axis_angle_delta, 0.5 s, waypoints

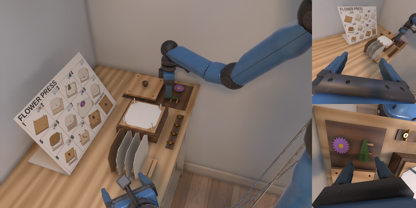R 535 -445 858, -1 2 -100, -31 95 2, 63. L 472 206 1073, 61 -61 -50, -71 -71 0, 94. Base. Camera 265 556 1757, 23 -68 -69, -95 -31 0

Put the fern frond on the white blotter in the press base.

right position: -0.3 0.5 -4.2; rotation: -0.39 -0.75 0.53 0.2
left position: 0.0 0.0 0.0
base: 0.0 0.0 0.0
